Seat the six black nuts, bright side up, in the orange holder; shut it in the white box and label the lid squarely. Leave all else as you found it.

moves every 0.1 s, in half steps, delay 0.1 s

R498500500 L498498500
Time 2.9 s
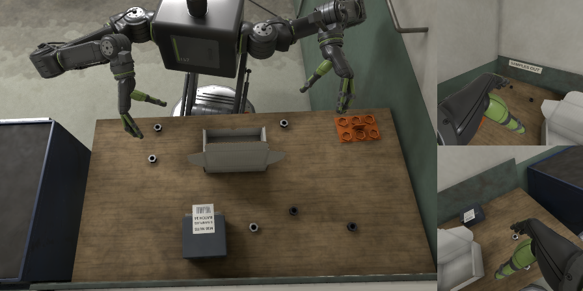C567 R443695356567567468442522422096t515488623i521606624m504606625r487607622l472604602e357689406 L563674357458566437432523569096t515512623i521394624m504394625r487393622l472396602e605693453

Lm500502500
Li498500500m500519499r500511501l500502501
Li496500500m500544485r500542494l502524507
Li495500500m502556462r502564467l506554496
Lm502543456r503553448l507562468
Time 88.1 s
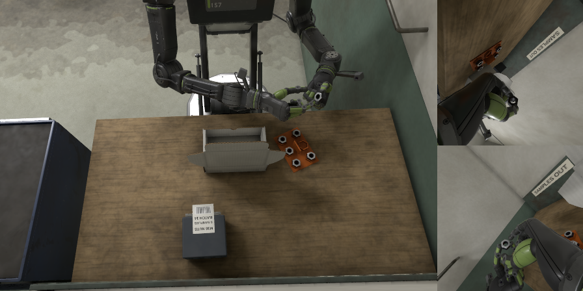C567 R558687368595494531530485406022t515521624i515572625m506544574r490541566l478539560e447721416 L568692368465424445527436572010t515471624i515438626m507455563r490458556l478459551e573729485

R526500494
R514504500t500505500
Rt500504500i500496500
Rt500504500i500496500
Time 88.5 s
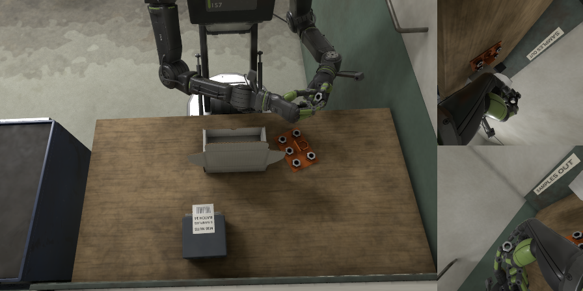C567 R564687366595494531530485406016t515526624i515569625m506544574r490541566l478539560e452719414 L568692368465424445527436572010t515471624i515438626m507455563r490458556l478459551e573729485

R498498500t500504500i500496500
R500498500t500499500i500496500
Ri500496500
Ri500496500
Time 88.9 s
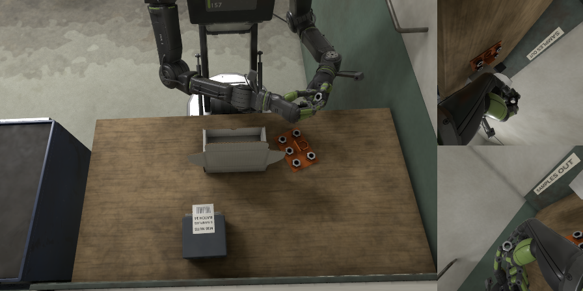C567 R565687366595494531530485406012t515528625i515565625m506544574r490541566l478539560e452719414 L568692368465424445527436572010t516471624i515438626m507455563r490458556l478459551e573729485

R498498502t500504499i500499499
Rt501510498i501494498m500500498r500500498l501501499
Rt501515496i501490496m500500497r500500497l501500497
Rt501516496i502487496
Rm500500497r500500497l501500497 Lt500489497i502511496r500499500
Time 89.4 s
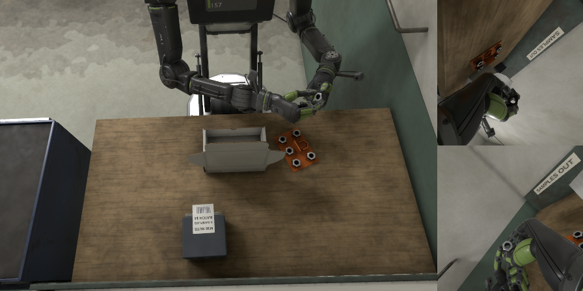C567 R565687366595494531530485406010t515529624i515563625m506544572r490541564l479539558e452719414 L568692368465424445527436572010t516471624i515438626m507455563r490458556l478459551e573729485

Rt501514496m500500497r500500497l501500497 Lt500496499i501504499
Rm500500497 Lt500501500i500499500r500501500
Rm500500497r500500497l500500498 Lt500503500i499497500r500501500
Rm500500497l500500498 Lt500505500i499495500
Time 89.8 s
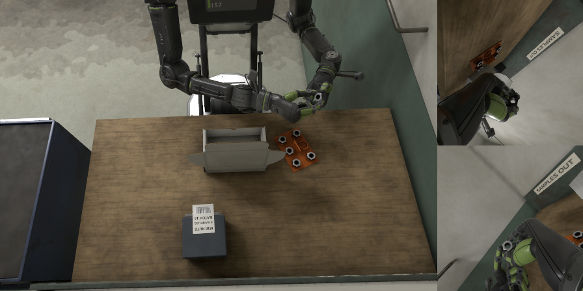C567 R565687366595494531530485406009t515529624i516563625m506544569r490540561l480539555e452719414 L568692368465424445527436572012t515472624i515436626m507455563r490458556l478459551e573729485

Lt500509500i500490499m500502503r500500503l500500503
Rm500500497r500501497l500501498 Lt500505500i500492500m500501504r500501504l500501503
Li500496500m499501508r500501507l501502506
Lm499501507
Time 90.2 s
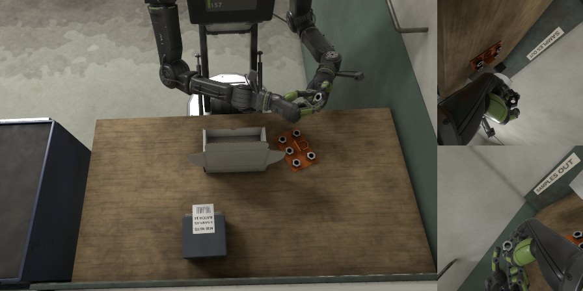C567 R565687366595494531530485406009t515530624i516563625m506544566r491541558l479540553e452719414 L568692368465424445527436572023t515479624i515427625m507456566r490459559l478459554e573729485

Rm500501498r499501499l500501499 Lm500500506r500500504l500500503
L500498502m500500502r500500502l500500502
L506506506m500500502r500500502l500500502e512494506
R498498500500500502500m500500499r500501499l500501499 L516514508m500500502r500500502e520490512
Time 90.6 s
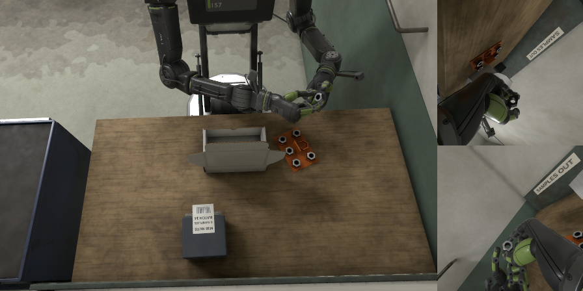C567 R565687366595494531530485406010t515530624i516563625m506545563r490542557l478541551e452719414 L568692368465424445527436572022t515479624i515427626m506457572r490460564l478461558e573729485

R490496498500500504500 L526522508500500496500e512494508
R484496492498500508500 L532528507498498490500e504498500
R482512480494498524500 L530526490496496478500
R488530470491498540500 L524518474493494464500
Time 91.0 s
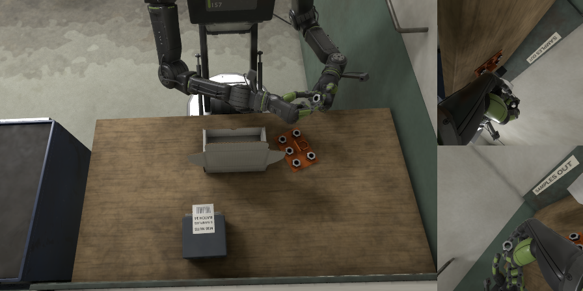C567 R563688365595500532531486406010t515530624i516563625m506545563r490542556l478542551e451719414 L575698370461426446523435573022t515479624i515427626m506457574r490460566l478461559e575728487

R493540464489500548500 L519512464491490454500
R493542464489500550500 L517510458491490450500
R493540464489498550500 L515508458491490448500
R493538466489498550500 L515506458491488448500
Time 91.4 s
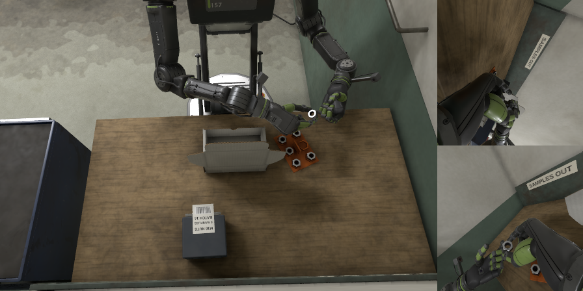C567 R562698357588535531537490407010t515530624i516563625m506545563r490542556l478542551e450712405 L578701361441439447495437577022t515479624i515427626m506457574r490460566l478461559e581728479

R495538468487498550500 L515506458491488448500
R495538468487498548500 L513506460493490448500
R497538468489498546500 L515504464495490448500
R496538472491500542500e523446466 L515504468497488450500
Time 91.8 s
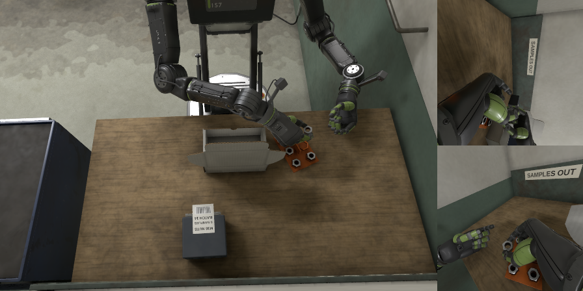C567 R561708350569567528541496409010t515530624i516563625m506545563r490542556l478542551e453702396 L581704352425463445466450579022t515479624i515427626m506457574r490460566l478461559e588727471

R496536484494500528500e510456472 L516502470501488450500
R494534492496500516500e504480488 L516502474507490452500
R496528498e506498500 L516498478511488452500
R500518502 L516498482515488454500
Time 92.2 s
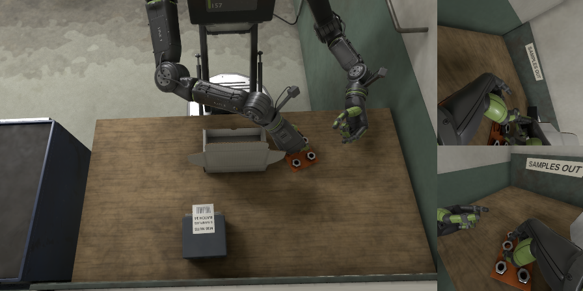C567 R560718346555580525542501409010t515530624i516563625m506545563r490542556l478542551e456693391 L585707345422494438444465575022t515479624i515427626m506457574r490460566l478461559e596724466

R498508502 L520496486519488454500
R498500502498500500500 L522498488523486456500
L522496492527484456500
L522496494531484456500
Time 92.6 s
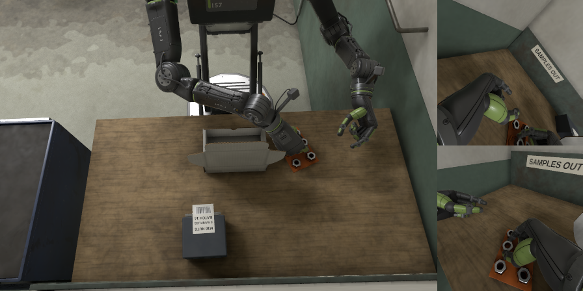C567 R560720346554580525541500409010t515530624i516563625m506545563r490542556l478542551e456694392 L590708341432529433427476564022t515479624i515427626m506457574r490460566l478461559e601721461

L524494496531484458500
L524494494531482458500
L522496494531482458500
L520496494531484460500
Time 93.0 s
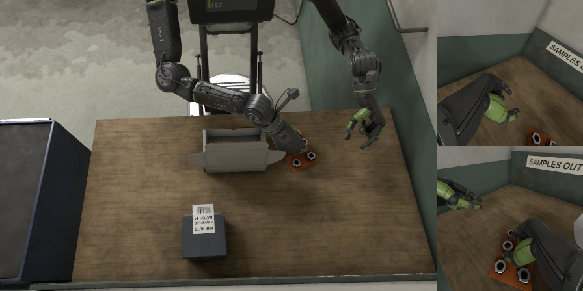C567 R560720346554580525541500409010t515530624i516563625m506545563r490542556l478542551e456694392 L597709340455562436414488549022t515479624i515427626m506457574r490460566l478461559e606716451

L518496496525486466500
L512496498516490476500
L504498502508496488500
hold
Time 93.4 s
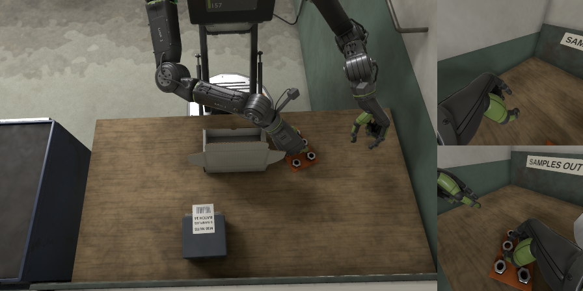C567 R560720346554580525541500409010t515530624i516563625m506545563r490542556l478542551e456694392 L601709339476579444408500540022t515479624i515427626m506457574r490460566l478461559e609711440

hold
L496498502500500500500
hold
R498498502 L498496500
R500500502
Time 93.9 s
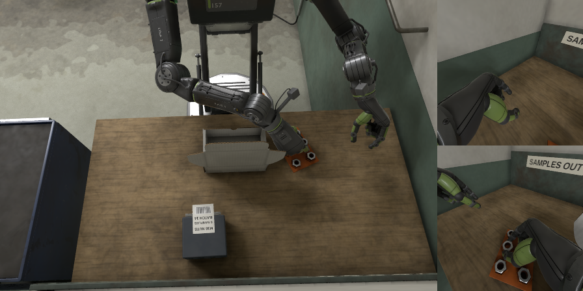C567 R560720346554580525541500409010t515530624i516563625m506545563r490542556l478542551e456694392 L601709340476580445408500540022t515479624i515427626m506457574r490460566l478461559e609711440

R502504502t503513496r500501500e502492494
R504510502e502488494
R502514500e504492496
R502514500e506492496
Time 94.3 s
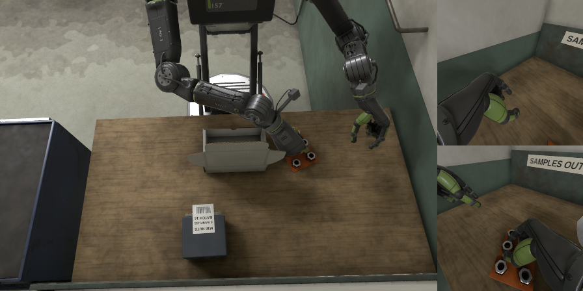C567 R561721346554580525541500409010t516530624i516563625m506545563r490543556l478542551e456693391 L601709339476580445408500540022t515479624i515427626m506457574r490460566l478461559e609711439

R502510500e504490494
R500510500t500513496e504492496 L498498502
R500512500e502494496
R498512502
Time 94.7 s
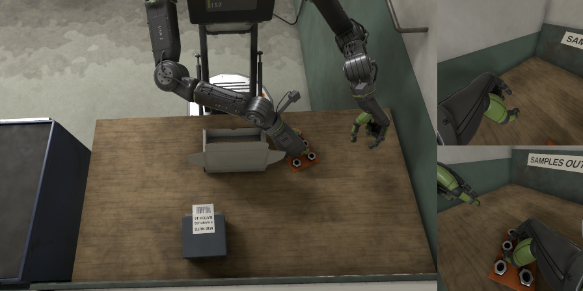C567 R562723346555580524542499409010t516529624i516562625m506545562r490543556l478542551e456691390 L601709340476580445408500540022t515479624i515427626m506457574r490460566l478461559e609711439

hold
hold
hold
R498506502t500507499i500494499 L486498500506508504500t500495500i500506500
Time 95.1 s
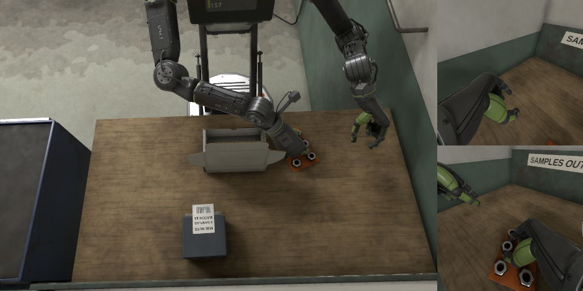C567 R562723346555580524542499409010t516528624i516562625m506545562r490543556l478542551e456690389 L601709339476580445408500540022t515479624i515427626m506457574r490460566l478461559e609711439

R498502502t500501500i500499500 L474500500510518510500
Rt500498500i500502500 L460502497516528516500i500506500
R498500502t500497500i500503500 L448502497522538522500t499496500i500505500
R498488504i500503500 L442500497524542524500
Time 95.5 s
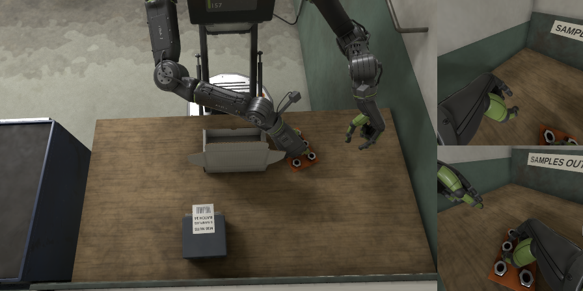C567 R562723345554580525542500409013t516526624i516563625m506545562r490543556l478542551e456690389 L594710339461581457416487553015t515475624i515433626m506457574r490460566l478461559e609710437

R494474504502500500500t500500499i501500500 L442500497522542522500t500501500
R478458508510504500500t500496500i500505500m500499504r500499502l500499501 L446500497518542520500t501496499i501506498m500500499r500500499
R460448515522508502500i500506500m500499506r500500504l501498505 L448502497514544518500t500498500i500500499m500499500r500501500
R440446521532512505500t499496500i499506500r500499504l500498504 L454502497508544516500i500499500
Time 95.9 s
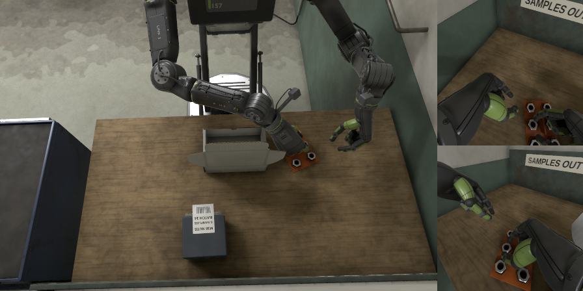C567 R559717347554579528540505408017t516524624i516567625m506544564r490543557l478541551e454688388 L582711339438577486441466573009t515472624i516438625m506457574r490460566l478461559e608706429

R422448525538516505500m500500506r500498506l501499506 L462500497502544512500r500500501
R414454525532512505500t499500500m500500506r500499504l500499504e434480495 L468500499496546508500
R410458523522506502500i500501500l501500504 L472500500492546506500
R406462516510498500500r500500502l500500502 L480500500486546506500
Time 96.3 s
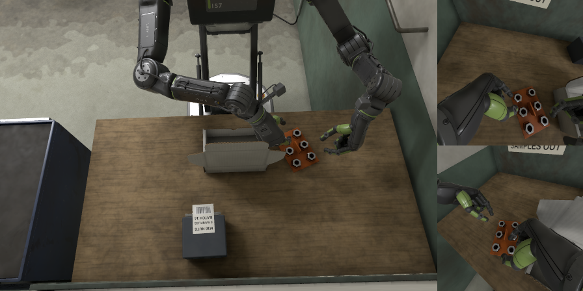C567 R543706352555573541531528409022t515521624i515572625m506544572r490541563l479539558e442684387 L573711339431572510473462588010t515471624i515436625m506456574r490460566l478461559e606705424

R404466512498492496500m500500501 L484500502480546504500
R400468510488488494500m500500501l500500501 L486498504476546502500
R400470508482486494500r500499501 L486498504474546500500
R400470506480484494500r500499501 L484498504474546498500
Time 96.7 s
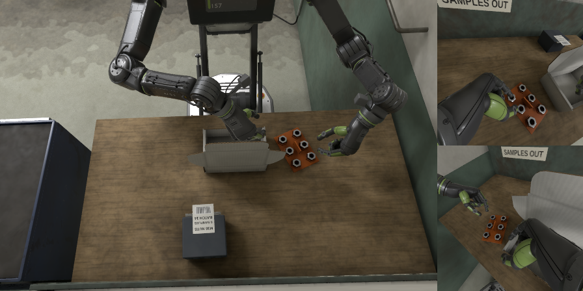C567 R522699354555573541537523410022t515522624i515572625m506544574r490541565l478539559e424684390 L570712340435573523506475597010t515471624i515436625m506456574r490460566l478461559e605704421

R400472506482486494500 L482500504476546494500
R402478506482494496500r500500501 L482500506476544490500
R402490506484504498500e419492557 L480500508474544488500
R402502504486520500500 L478498510474544486500
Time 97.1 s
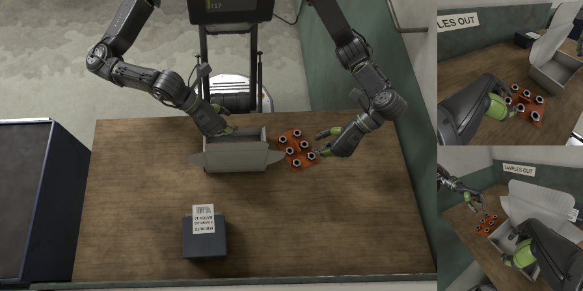C567 R500695354555577533543508410022t515522624i515572625m506544574r490540566l479539560e405683400 L567712340449581528538492592010t515471624i515436625m506456574r490460566l478461559e603702418

R406512504488532502500 L478500510474542484500
R424514503490530504500 L476502512472540480500
R450510503494522504500 L476500512472538480500
R476506502496512502500 L476502512472538478500
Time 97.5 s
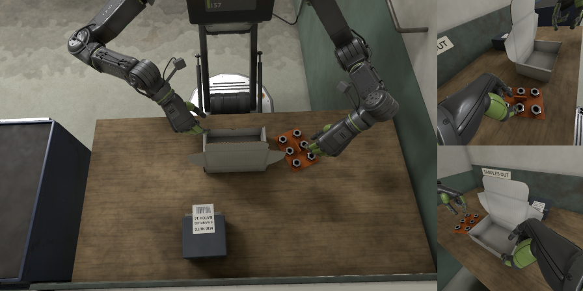C567 R482697354559580515524501403022t515522624i515572625m506544574r490540566l479539560e389682414 L563713342470592524565502576010t515471624i515436625m506456574r490460566l478461559e602701415

R494500500 L476502514470540478500
L476502514470540478500
L476502514472536478500
L480502512478530482500
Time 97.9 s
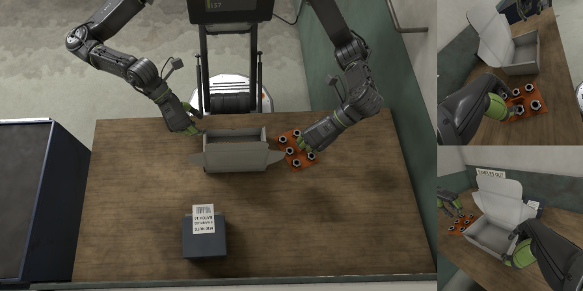C567 R480698353559580512520500402022t515522624i515572625m506544574r490540566l479539560e387681416 L558714344492599509585502553010t515471624i515436625m506456574r490460566l478461559e601700415

L488500510486520488500
L494498506492510496500
hold
R500498502 L500500502500500500500
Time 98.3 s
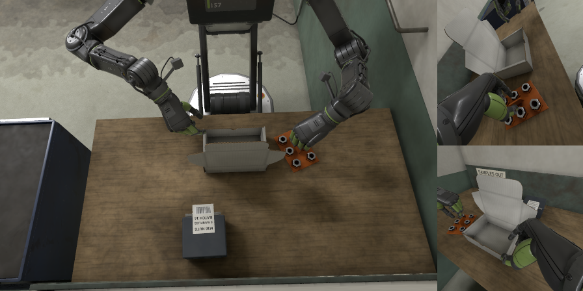C567 R480698353559580512520500402022t515522624i515572625m506544574r490540566l479539560e387681416 L556715345500600499591500541010t515471624i515436625m506456574r490460566l478461559e602700415

hold
L500498502
hold
L502498502
R502500502
L502498502
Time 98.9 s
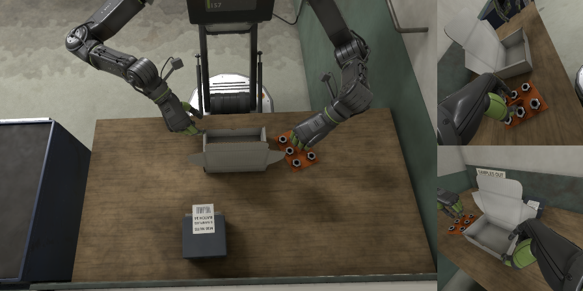C567 R480698353559580512520500402022t515522624i515572625m506544574r490540566l479539560e387681416 L556715345500600500591500541010t515471624i515436625m506456574r490460566l478461559e602700415

hold
hold
hold
R496482496492494500500t500493500i500507500 L498502498
R490464486482484500500 L498508494
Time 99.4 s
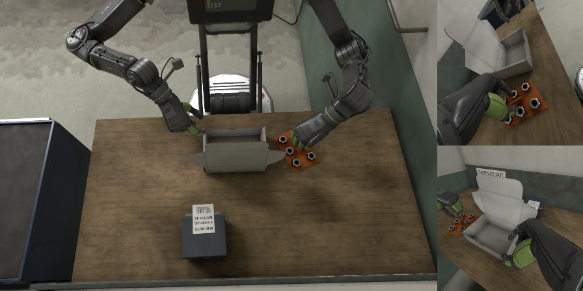C567 R480698353559580512521499402022t515521624i515573625m506544574r490540566l479539560e387681416 L556715345500600500591500542010t515471624i515436625m506456574r490460566l478461559e602700415

R482444478470474500500 L494514490
R478430472460468499500 L494520490
R476424470458466499500 L496520494
R476426470456464499500 L498518498t500495500i500505500
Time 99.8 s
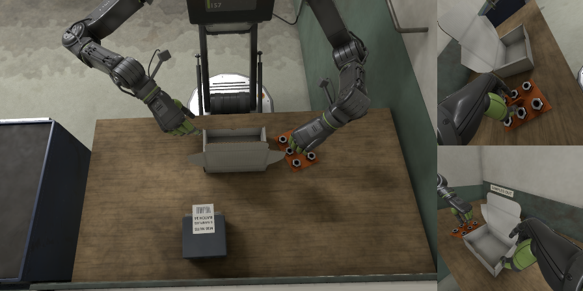C567 R476685347558582503539475411032t515515624i515579625m506544574r490540566l479539560e386678417 L555719342500600500591500541010t515471624i515436625m506456574r490460566l478461559e600701414

R480434470456464501500 L500514500
R484444470456464501500 L500508502t500495500i500505500
R490456472456464501500 Lt500496500i501506500
R494470476456464501500 Lt500496500
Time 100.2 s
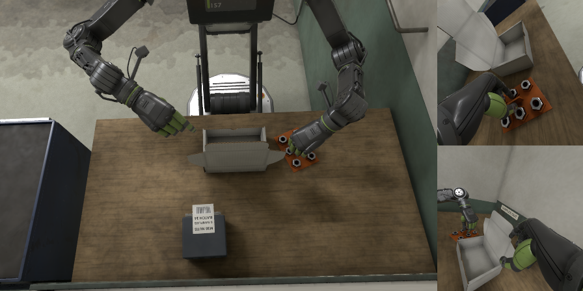C567 R472672340558581491559450437032t515515624i515579625m506544574r490540566l479539560e388678414 L555722342500600500591500541003t515466624i516440626m506456574r490460566l478461559e600702415

R500484476454464503500 L502500502t500496500i501506500
R504496476454466503500 Li501506500
R508508478456466503500 Lt500498499i500503499r500500499
R512518480456466503500 L500498502t501494498i501506497m500500498r500500498l501500499
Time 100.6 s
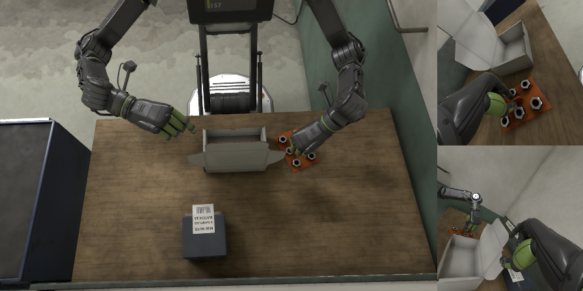C567 R472669333561576479572436474032t515515624i515579625m506544574r490540566l479539560e395682408 L555722342500600500591500541000t515463625i517446626m506456574r490460566l478461559e600702415

R516524480454466505500 Lt501488496i502511495m500500497r500500497l501500497
R516528480454466505500 L500498502t501487495i502512494m500500497r500500497
R516528480456466505500 Lt501487495i502512495m500500497r500500497
R516528480456466503500 Lm500500497r500500497l501500498
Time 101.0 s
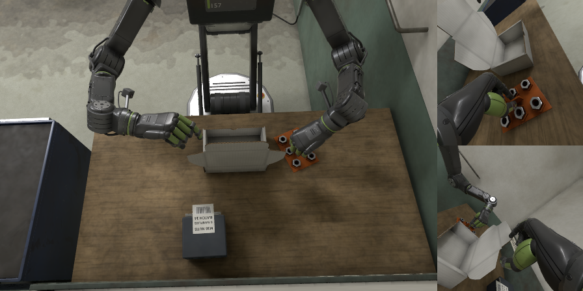C567 R475675328565569470575436515032t515515624i515579625m506544574r490540566l479539560e405687401 L555722342500600500591500541000t515461624i517447625m506456571r490460563l479461557e600702415

R512522484464472503500 L500488502m500500497r500500497l501500498
R508516490474482504500 L500478502t501488496m500500497r500500497l500500498
R504506496486490502500 L498464504i502513495m500500497r500500497l500500498
L496454506500496500500
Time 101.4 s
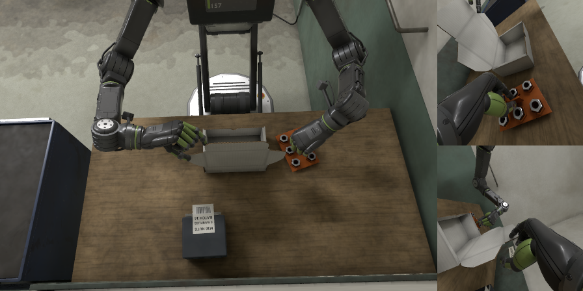C567 R478679324570563465571444543032t515515624i515579625m506544574r490540566l479539560e414686396 L555720342500600500591500542000t515461623i516447625m507456568r490460560l479461554e600702414

R498498504 L490446510500488500500t502488496m500500497r500499498l500499498
L484444518502480500500
L476442524502470498500
L470440528502460498500m500499498r499499499l500499499
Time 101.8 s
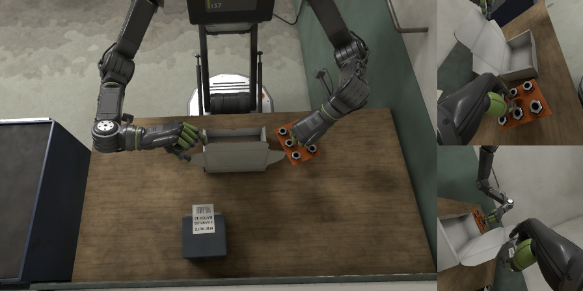C567 R478679324570563466571445543032t515515624i515579625m506544574r490540566l479539560e414686395 L553709344500600501586499551000t515461624i516447625m507456565r490459558l479460552e600699413

L466442529502458498500
L464446527502458498500
L458454521502458500500r500499499l500499499
L454464515502460500500e474486470
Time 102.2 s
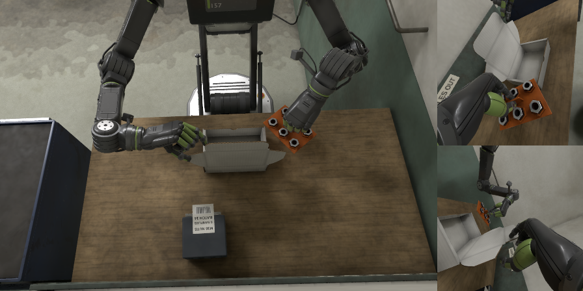C567 R478679324570563466571445543032t515515624i515579625m506544574r490540566l479539560e414686395 L545697350501600502565498576000t515461624i516447625m507455563r490459557l478459552e599698410

L448476507502462500500e483474468
L442486501500462500500e483466466
L436498493500462500500e465480465
L432508487498464500500
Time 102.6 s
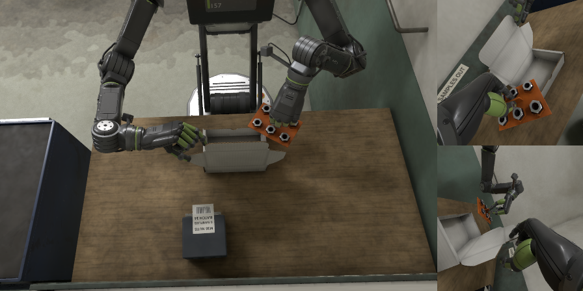C567 R478679324570563466571445543032t515515624i515579625m506544574r490540566l479539560e414686395 L533694351501600503541497591000t515461624i516447625m507455563r490458556l478458551e595693403

L426516481498466500500
L422522477496466500500
L424524477496466500500
L428520479496468500500e438482473
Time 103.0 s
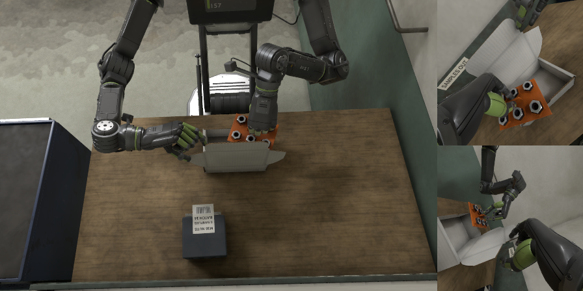C567 R478680324570563466571445543032t515515624i515579625m506544574r490540566l479539560e414686395 L517699346500600502515498599000t515461624i516447625m507455563r490458556l478458551e580693396

L442514483496474500500e460466473
L462510487498482500500e476470480
L482504496498490502500e488484490
hold
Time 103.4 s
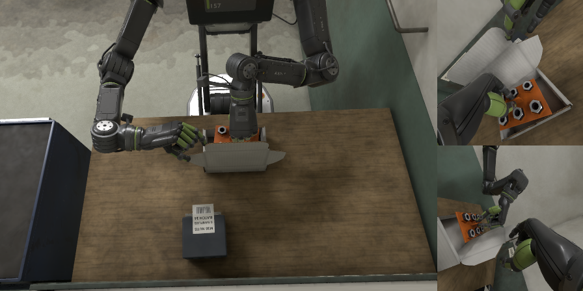C567 R478680324570563466571444543032t515515624i515579625m506544574r490540566l479539560e414686395 L505703342501600500498500600000t515461624i516447625m507455563r490458556l478458551e570688391

hold
L502496502
hold
hold
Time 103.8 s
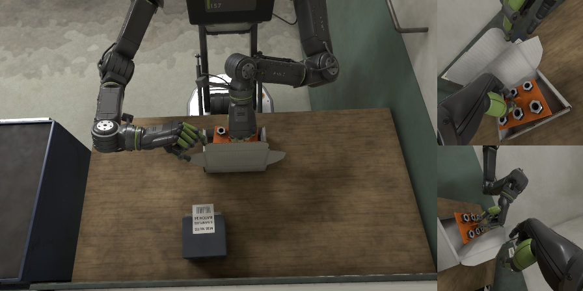C567 R478679324570563466571444543032t515515624i515579625m506544574r490540566l479539560e414686395 L505703342500600500497500600000t515461624i516447625m507455563r490458556l478458551e570688391

L502498500500496500500
L502500498500492500500e500488494
L502504496500486500500e502480492
L504508492500482500500e500480492
